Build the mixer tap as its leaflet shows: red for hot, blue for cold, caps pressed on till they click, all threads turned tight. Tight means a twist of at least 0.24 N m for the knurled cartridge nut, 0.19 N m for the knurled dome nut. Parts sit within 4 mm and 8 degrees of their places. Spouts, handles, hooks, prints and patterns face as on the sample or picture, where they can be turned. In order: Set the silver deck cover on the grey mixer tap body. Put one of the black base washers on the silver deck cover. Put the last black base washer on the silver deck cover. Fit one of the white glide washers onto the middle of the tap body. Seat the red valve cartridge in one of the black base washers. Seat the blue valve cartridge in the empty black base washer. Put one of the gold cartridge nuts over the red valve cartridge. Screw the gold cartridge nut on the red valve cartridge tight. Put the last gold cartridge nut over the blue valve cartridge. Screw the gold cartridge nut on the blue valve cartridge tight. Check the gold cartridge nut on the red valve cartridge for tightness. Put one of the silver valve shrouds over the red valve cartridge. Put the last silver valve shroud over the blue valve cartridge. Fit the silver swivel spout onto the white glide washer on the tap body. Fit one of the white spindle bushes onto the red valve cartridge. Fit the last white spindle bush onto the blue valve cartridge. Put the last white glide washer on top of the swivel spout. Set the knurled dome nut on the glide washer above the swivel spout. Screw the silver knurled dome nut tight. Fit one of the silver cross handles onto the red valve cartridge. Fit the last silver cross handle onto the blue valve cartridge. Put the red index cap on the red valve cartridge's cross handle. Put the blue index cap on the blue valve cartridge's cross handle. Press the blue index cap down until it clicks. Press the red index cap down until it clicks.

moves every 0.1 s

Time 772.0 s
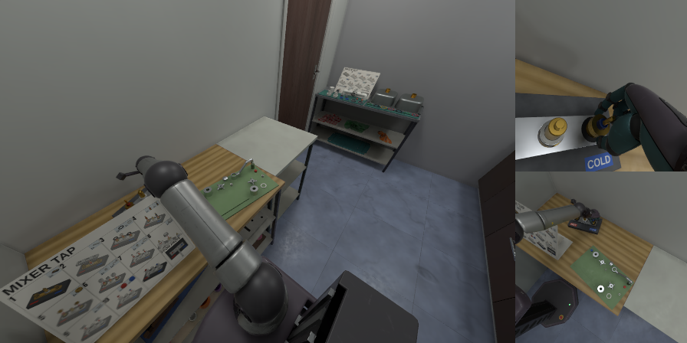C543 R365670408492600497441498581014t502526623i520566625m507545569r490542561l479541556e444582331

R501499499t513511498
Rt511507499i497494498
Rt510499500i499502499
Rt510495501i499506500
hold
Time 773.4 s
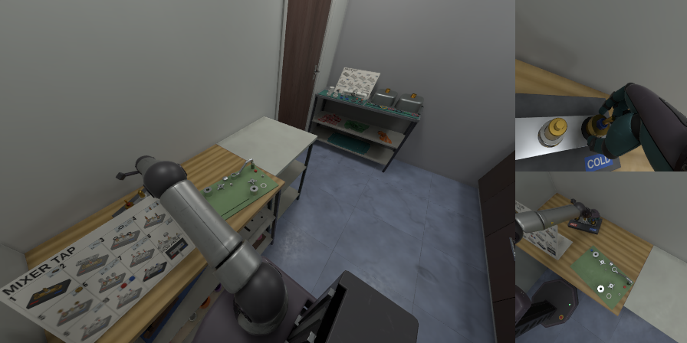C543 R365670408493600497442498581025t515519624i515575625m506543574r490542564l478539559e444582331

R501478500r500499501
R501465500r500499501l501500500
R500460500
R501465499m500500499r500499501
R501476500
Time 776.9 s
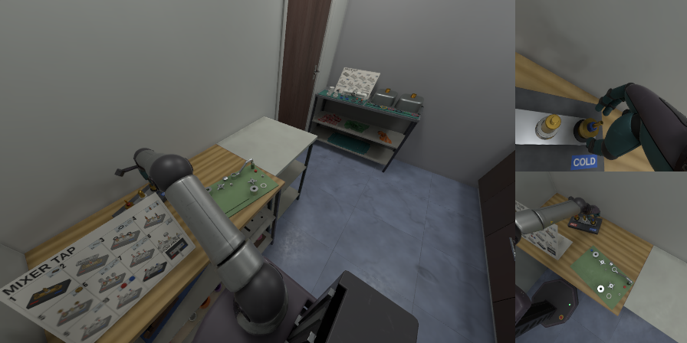C543 R366662408497600501429497570043t515518624i524575625m506576625r490540566l479539559e449578333

R502509500i500501500m500500501r500500501l500500501
R501509500t500498500l500500501
R501509499m500501500r500500501
R500509499
R501510499
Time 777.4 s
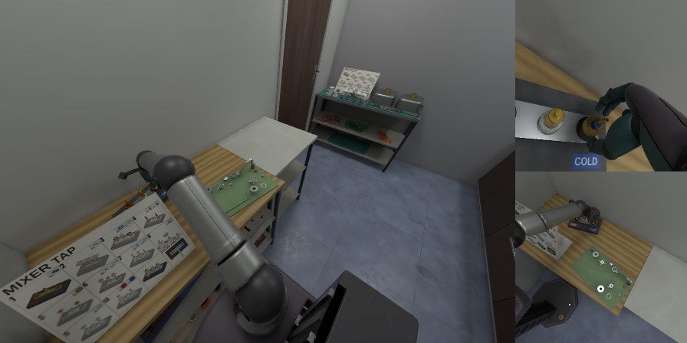C543 R366666408498600501426498567043t515518624i524576625m506576625r490540566l478539560e449580335

R501509500
R501508500
R501505500
hold
hold
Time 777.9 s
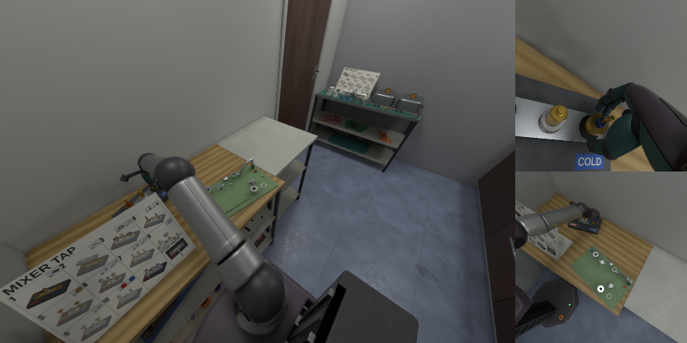C543 R366669408498600501426498567043t515518624i524576625m506576625r490540566l478539560e448582335

R501500499
hold
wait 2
Rt500505500i500495500m500495500
hold
Ri500495500m500495500
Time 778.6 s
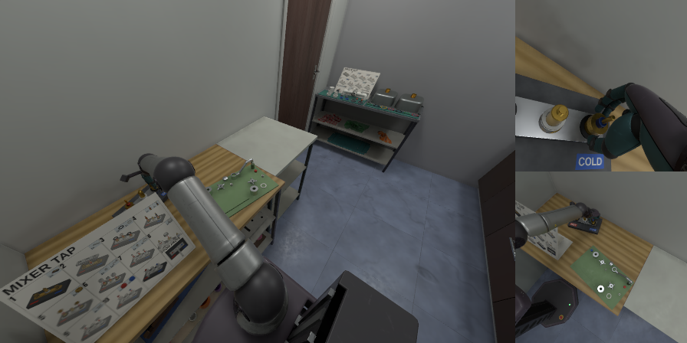C543 R366670408498600501426498567038t515520624i524574625m506574625r490540566l478539560e448582335

Rt500504500i500495500m500495500
Ri500496500m500495500
Rt500504500i500498500m500500499
Rt499500500m500498499
Rt500512497i499494498m500493497r500500498l501500499
Rt502523493i498488497m500487496r500500497l501500497
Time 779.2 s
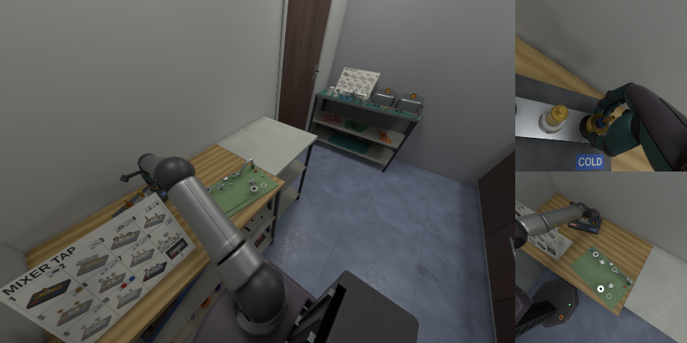C543 R366670408498600501426498567028t515526624i524569625m506569625r490540565l479539559e448582335

Rt502521493r500500497
Rt502521494i499488497m500488496r500500497l501500497
R501499499501504500500r500500497
R501500499501508500500r500500497l500500498
R501500499501512500500i498489497r500500497l500500498
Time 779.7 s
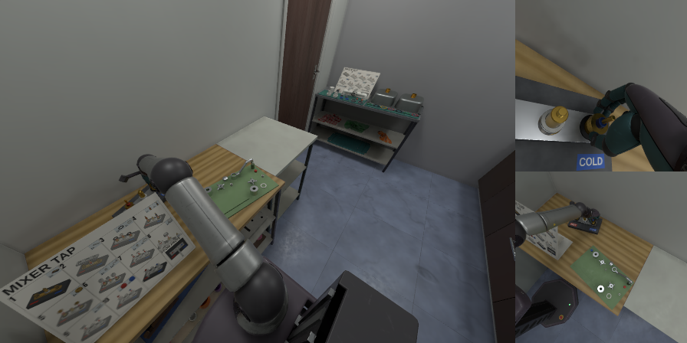C543 R366670408498600502429498571027t515526624i525568625m506569625r490540560l479539555e447582334

R502500499500514500500t502522493i498488497m499487496l500500498
R502501499500514500500t503521494i498489497m499488496r500501497l500501498
R502501500500514500500t504524492i498488496m499486495l500501498
R502501500500513500500t506527491i497486496m500484494
R502500500500511500500t507529489i497485495m500483493r500501499l500501499
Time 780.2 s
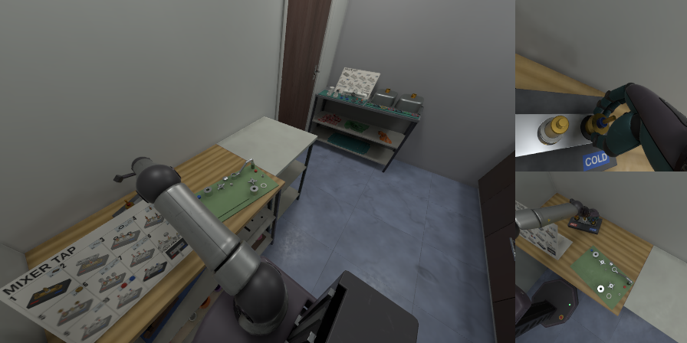C543 R366670408498600502442497581026t512527624i525567625m506569625r490541557l479540552e441582328

R503500500500509500500t508530489
R503500500500506500500t509530489r500501499l500501499
R503500500500505500500r499501499
R503501500500504500500
R503501500500504500500t510530489m498482493r500501499
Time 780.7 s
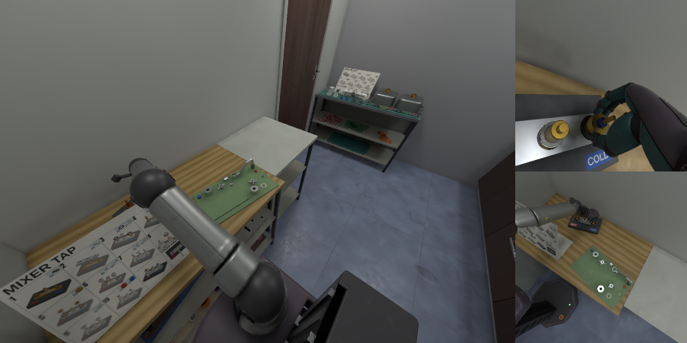C543 R366670408498600502449497586026t512527624i524567625m507569625r490542556l478542551e439583325

R503500500500504500500
R503500500500504499500t511530488r500501500
R503500500500504499500
R503501500500504500500
R502500500500504500500
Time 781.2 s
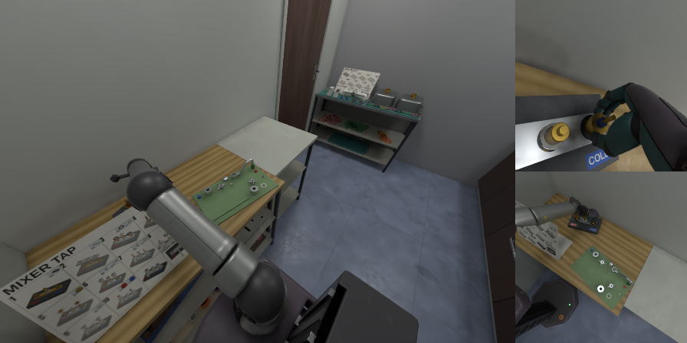C543 R366670408499600502452497588026t513527624i525567625m506569625r490543556l478542551e437584323

R503500500500504500500t511529489
R502500500500504500500
R502500500499504500500
R502500500499504500500
R502500500500504500500
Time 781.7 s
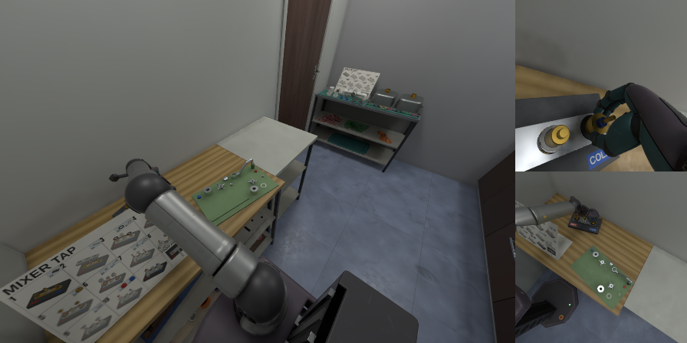C543 R366670408499600502457498590026t513527624i525567625m506569625r490543556l478542551e436584322

R502500500500504500500
R501499500500500500500
Rt512530488i497484495
hold
hold
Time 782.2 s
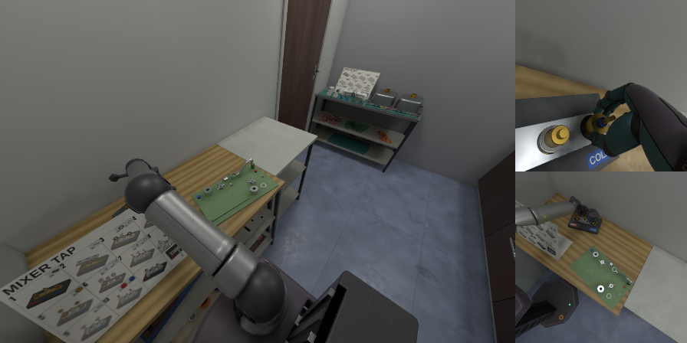C543 R366670408499600502456498590026t514527624i525567625m506569625r490543556l478542551e436585322

hold
Rt509522493i498489497m499488496
Rt503506499i499497499m500496499
Rt500499500i500501500m500501500
Rt500497500i500503500m500503500
Rt501494500i500505500m500505500
Rt502491500i499510500m500508500r500499502l500499501
Rt501493500i499506500m500504500r500498506l501498505
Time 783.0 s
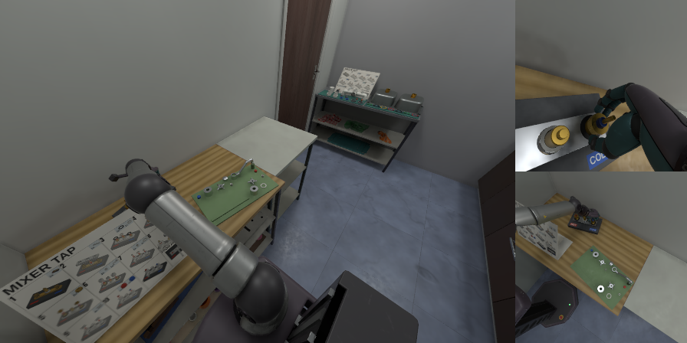C543 R366670408499600502457498590040t514520624i525574625m506575626r490543556l478541551e436585322

Rt501497500r500499504
R501497500r500497504l500499503
R502490500r500498504l500499504
R502479499500499500500
R501462498500497500500l501501503
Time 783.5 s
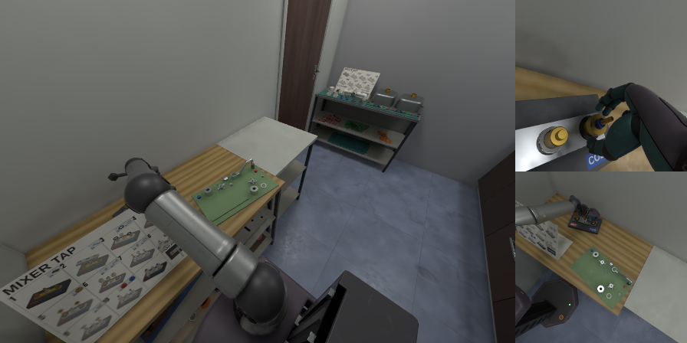C543 R366668408499600502457498590045t515517624i524577625m506577626r490539563l478539557e437583322

R500451496500494500500r500501501l501500501
R497454490500488500500r500501501l500500501
R494464482500482500500r500501501
R492477476500478500500
R490484473500476500500r500500501
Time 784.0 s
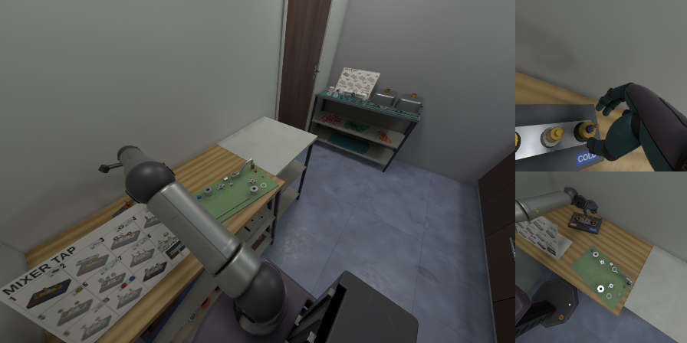C543 R364652404499600502443498582045t515517624i524577625m506577626r490540566l478539560e443574322

R490490472500475500500
R490492472500475500500
R489495471500475501500
R489496471499475501500
R489499471499475500500
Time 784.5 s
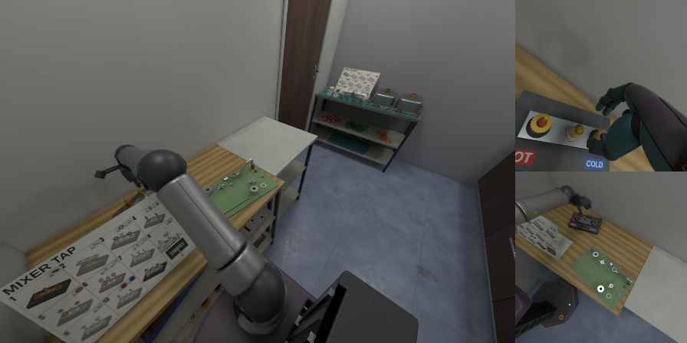C543 R360650393498600502419498558045t515517624i524577625m506577626r490540566l478539560e450569326

R489501471499474500500
R489503471500474500500
R490505471500475501500
R490508472500475501500
R491511473500476501500
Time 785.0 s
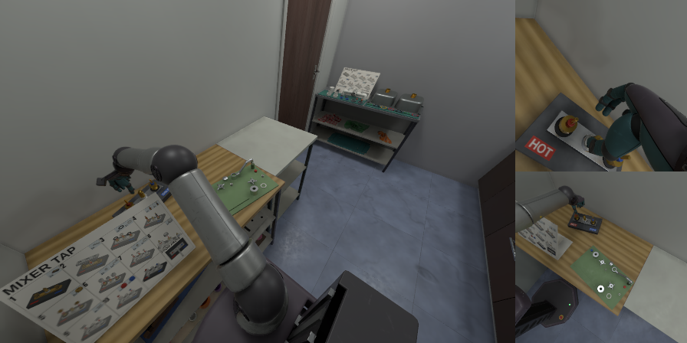C543 R355651383498600501405498530045t515517624i524577625m506577626r490540566l478539560e454570332

R493513480500480501500
R495514486500485500500
hold
hold
hold
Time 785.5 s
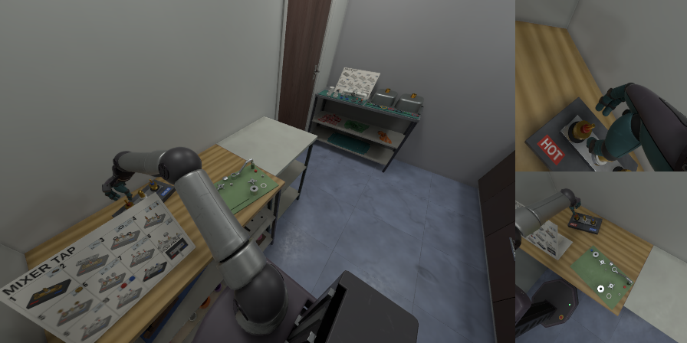C543 R353656376498600501400498508045t515517624i524577625m506577626r490540566l478539560e454575336

hold
R501500500
R501504500
R502508499
R502515499
R502522499499499501500
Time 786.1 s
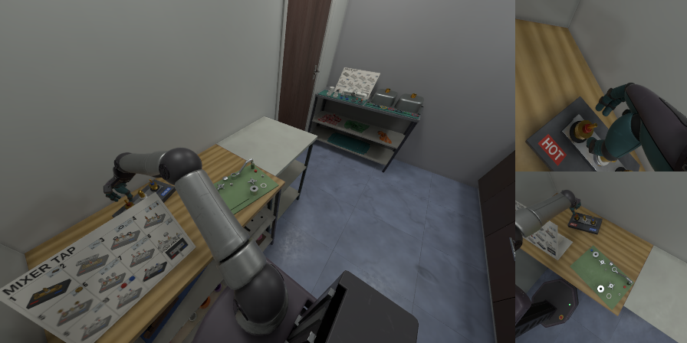C543 R353658376498600500400498508045t515517624i524577625m506577626r490540566l478539560e454576337

R502527500
R502529500
R502524500500500500500
R501518500
R501510500
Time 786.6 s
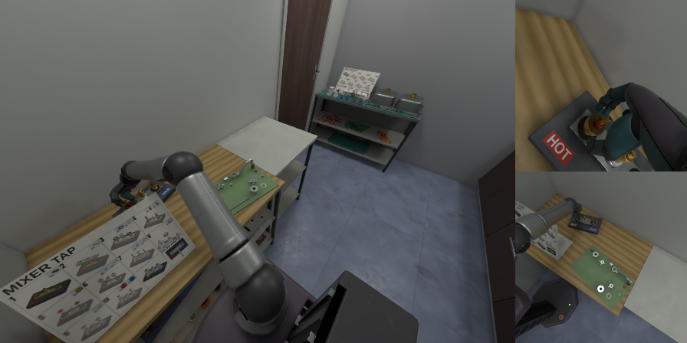C543 R353668376497600500400497507045t515517624i524577625m506577626r490540566l478539560e453581339

hold
hold
hold
Rt500505501i500496501m500494500
hold
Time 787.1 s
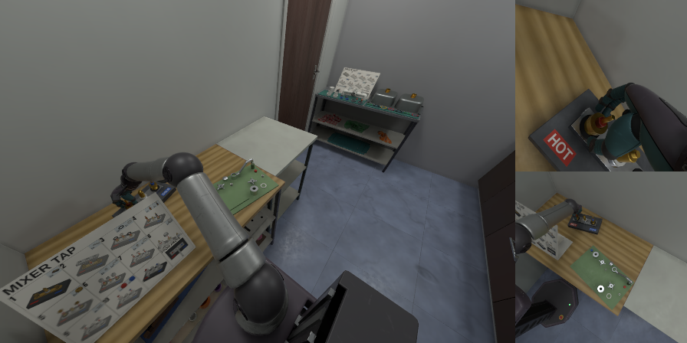C543 R353670376498600500400498507040t515519625i524575626m506573626r490540566l478539560e453582340

Ri500495500m500494500
Rt500505500i500494500m500494500
Rt500506500i500494500m500494500
Rt500506500i500494500m500499500
Rt500506498i499496499m500496498
Rt501518495i499491497m500490496r500500498l501500498
Rt502524492i498488496m500487495r500500497
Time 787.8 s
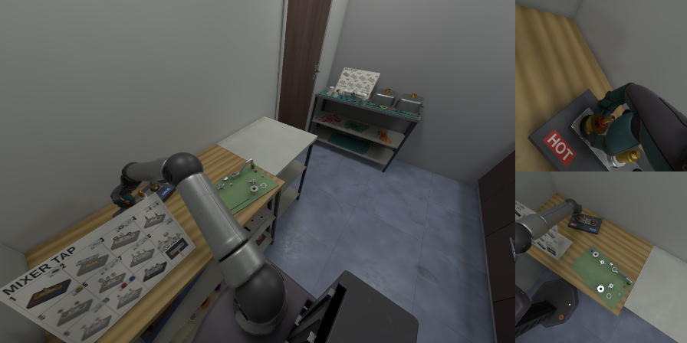C543 R353670376498600500400498507029t515525625i524568626m506568626r490540566l478539560e453582340

Rr500500497l501501497
Ri498488497r500500497
R501499499500504500500r500500497l501500497
R501500499500508500500r500500497l500500498
R502500499500512500500
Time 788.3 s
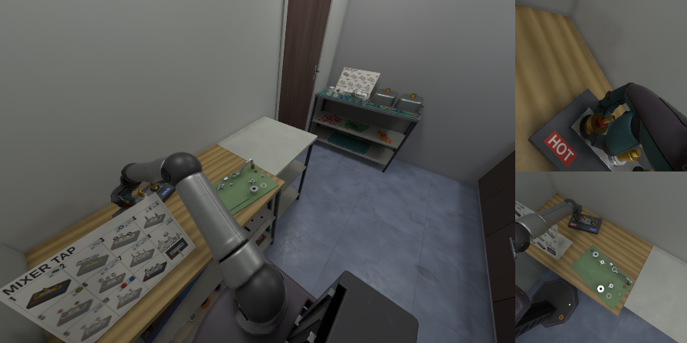C543 R353670376498600500401498512027t514526624i524568625m506568625r490540560l479540555e453581339

R502501499500514500500r500500497l500500498
R502501499500514500500t504524492i498487496m499486495l500501498
R502501500500514500500t506527491i498486496m499484494r500501498l500501498
R502501500500512500500t507530489i498484495m499482493l500501498
R502500500500511500500t509532488r499501499
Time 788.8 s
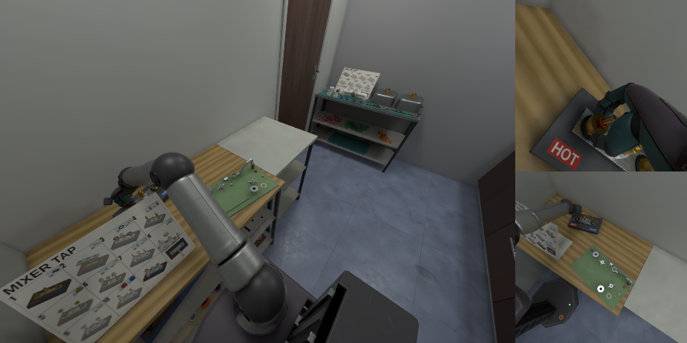C543 R353670376497600500404497529026t511527624i525566625m507568625r490541558l478541552e450577333

R502500500500509500500r499501499l500501499
R502500501500507500500t511532488
R502500501500505500500
R502501501500504500500t512532488m499481492r500501499
R502500501500504500500
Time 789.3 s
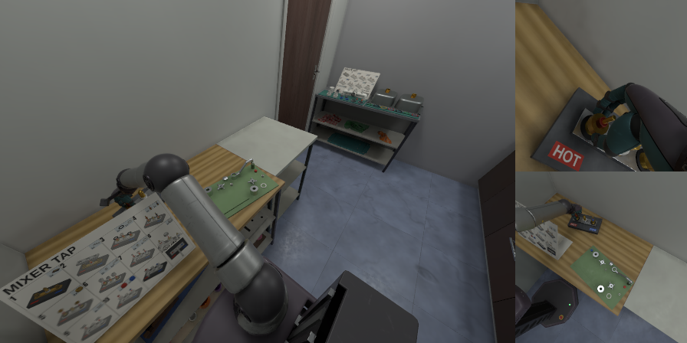C543 R353670376497600500407497536026t511527624i525566625m507568626r490542557l478542551e448575330

R502500500500504500500
R502500500501504499500
R502501500501504499500t513532487i496484495r500501499
R502501500500504500500
R502500501500504500500
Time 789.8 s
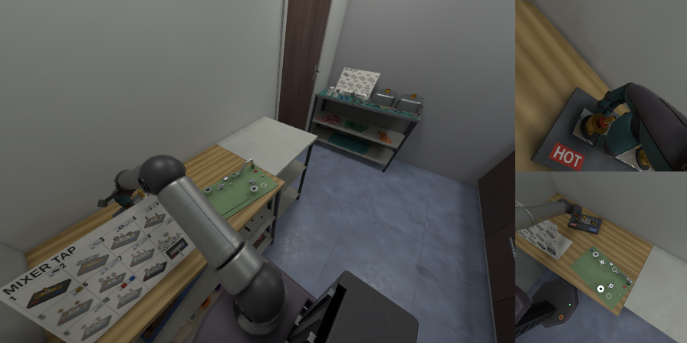C543 R353670376497600501408497540026t511527624i524567625m507568626r490543556l478542551e446574328

R502500501500504500500t514532487m498481492
R502500501500504500500
R501499500500500500500
hold
hold
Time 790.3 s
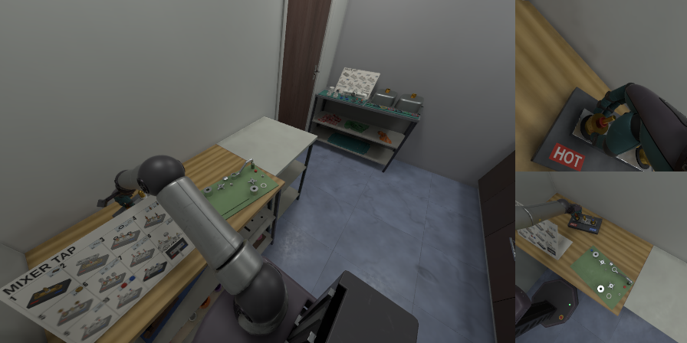C543 R353670376497600501409497540026t513526624i524567625m506568625r490543556l478542551e446574327

Rt514533487
hold
Rt512528490i497486496m499484494
Rt505512497i499494498m499493498
Rt500499500i500501500m500501500
Rt500497500i500503500m500503500
Rt501496500i500505500m500504500
Rt502486500i500514500m500513500r500499504l500499503
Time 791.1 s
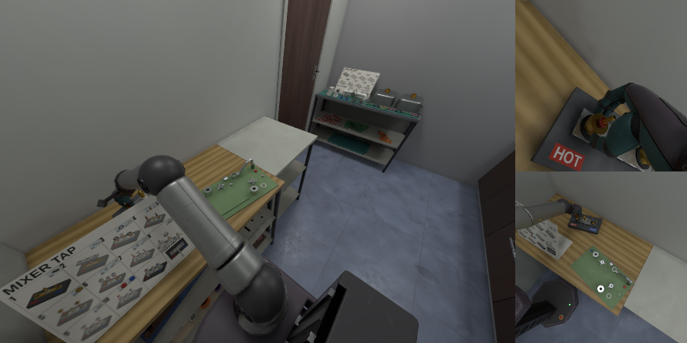C543 R353670376497600501409497541033t512523624i524570625m506571626r490543556l478542551e446574327

Rt502488500i499513500m500510500
Rt502493500i499507500r500498507l501498506
Rl500499503
Ri500499500r500500503l500500503
R501498500r500500502l500500502
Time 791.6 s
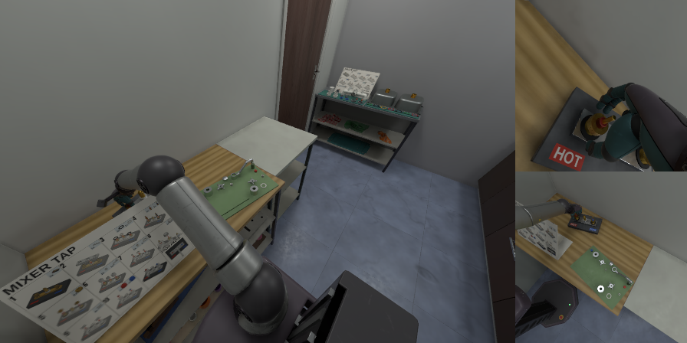C543 R353670376497600501409497541054t515512624i524581625m506581626r490541563l478540557e446574327

R502485500r500500502
R502468500
R510454503r500500502l501500501
R520448507
R537456513
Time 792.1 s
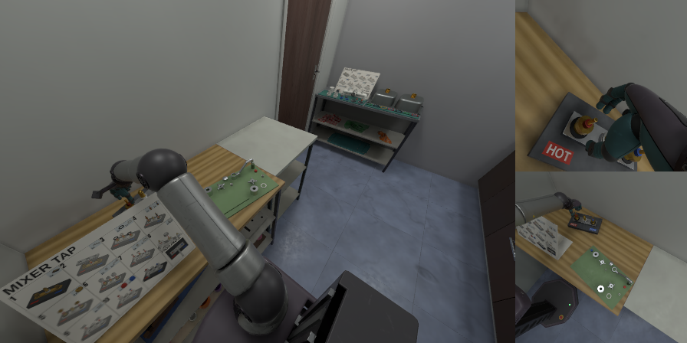C543 R356657377497600501409497541054t515512624i524581625m506581626r490541566l479540559e450568325

R552468518l500499501
R563482522
R568491524
R570497525
R570500524
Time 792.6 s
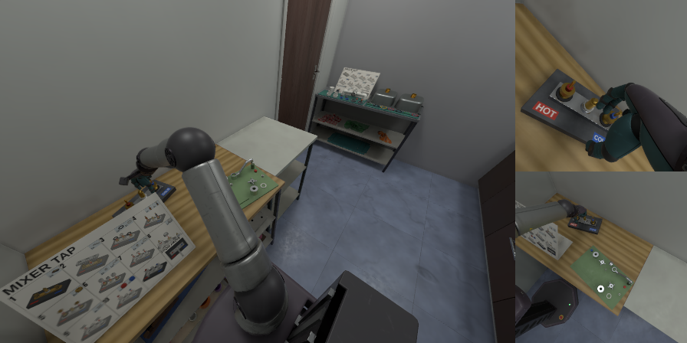C543 R380651386497600501409497541054t515512624i524581625m506581626r490541566l478539560e467557329

R570503524
R570505524
R570508524
R569511524
R568514524
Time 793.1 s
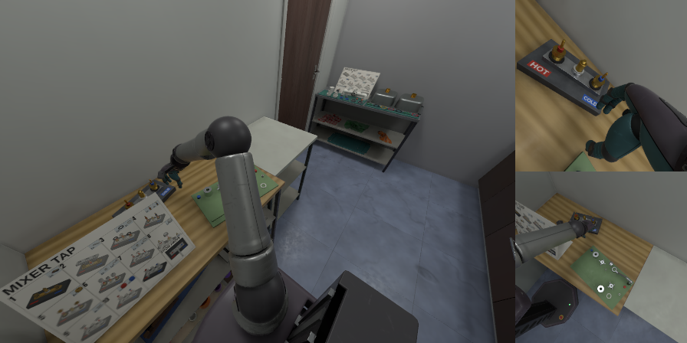C543 R406654395497600501409497541054t515512624i524581625m506581626r490541566l478539560e487554335

R568517524500500499500
R567521523
R564525522
R555532518
R544537514
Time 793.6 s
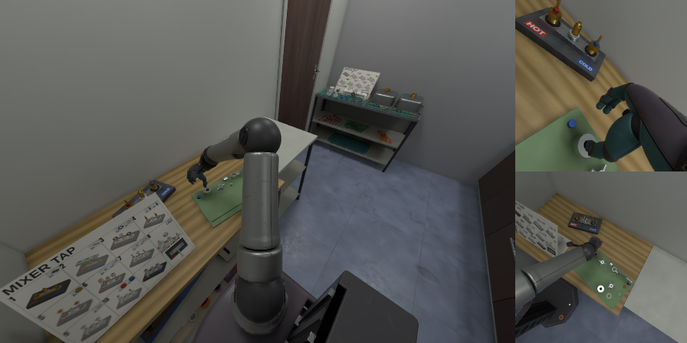C543 R431663404498600501409498541054t515512624i524581625m506581626r490541566l478539560e504558342

R529531509
hold
hold
hold
hold
hold
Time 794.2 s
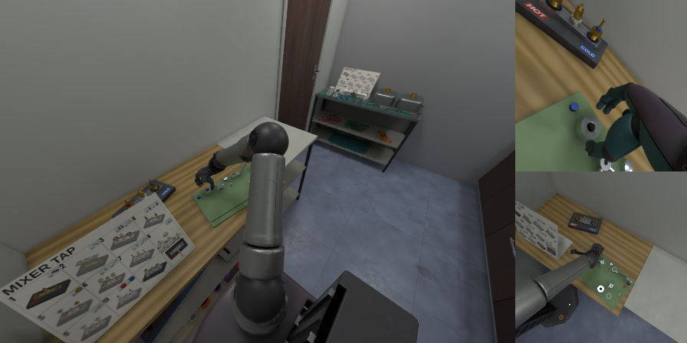C543 R434669405498600501409498540054t515512624i524581625m506581626r490541566l478539560e507562345

hold
R500499499
R499499499
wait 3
R501503499
R501507500
R501515501
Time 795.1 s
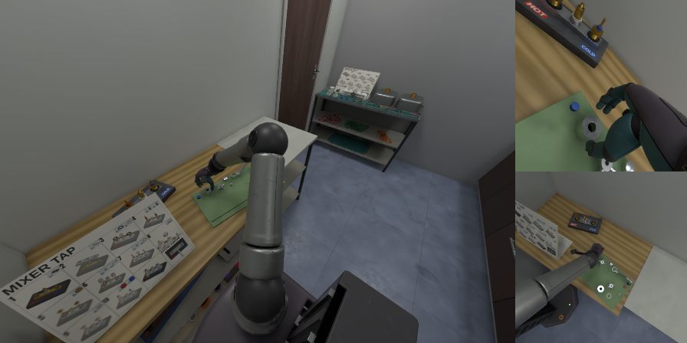C543 R436671406498600501409498541054t515512624i524581625m506581626r490541566l478539560e509564347

R500521501
R500521501
R500517500
R501510499500500500500
hold
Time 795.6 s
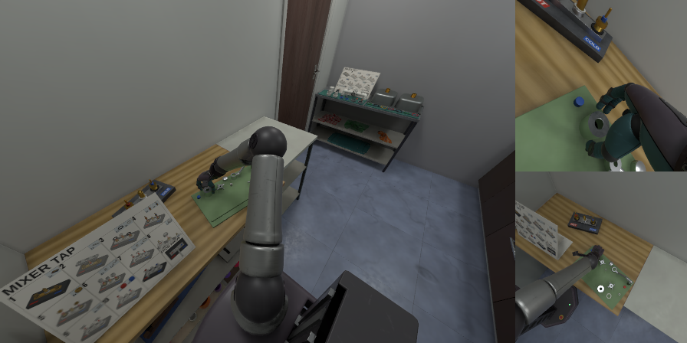C543 R433677405498600501409498540054t515512624i524581625m506581626r490541566l478539560e507567349

hold
hold
hold
Rt500505500i500495500m500495500
hold
Rt500505500i500495500m500494500
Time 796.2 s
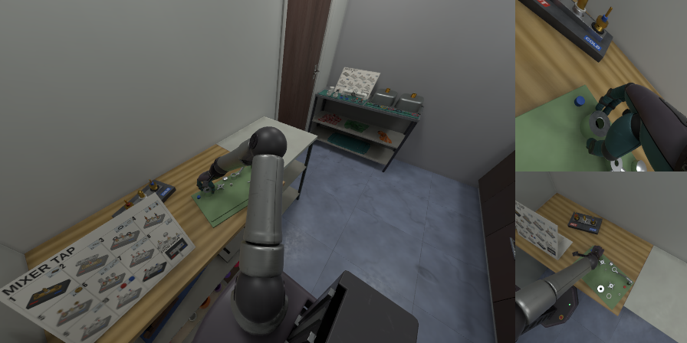C543 R433677405498600501409498540045t515516624i524577625m506577626r490541566l478539560e507567349

Rt500504500i500495500m500494500
Rt500504500i500495500m500494500
Rt500504500i500495500m500494500
Rt500499500i500495500m500499499
Rt500503500i500499500m500498499
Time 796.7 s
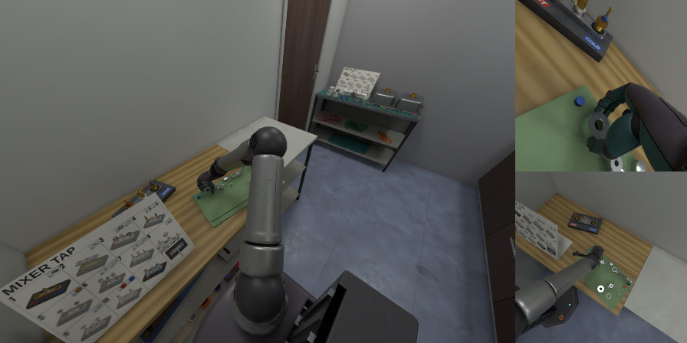C543 R433677405498600501409498540039t515517624i524571626m506572626r490541566l478539560e507567349

Rt501511498i500497499m500495498r500500498l501501498
Rt502517497i499495499m500492498r500500497
R500496499t501513498m500494498r500500497l501500497
R500491499i499493499m500492498r500500497l501500497
R500484499r500500497
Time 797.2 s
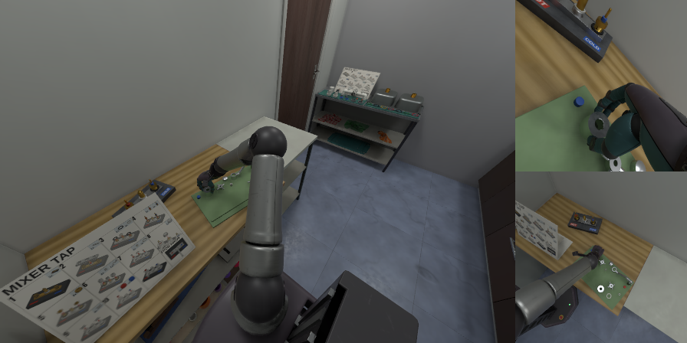C543 R433676405498600501409498541036t515520624i524571626m506571625r490541562l479539556e507567349

R500479499m500493498r500500497l500500498
R500476499t501513498i499494499r500500497l500500498
R500477499
R500481499r500501497l500501498
hold
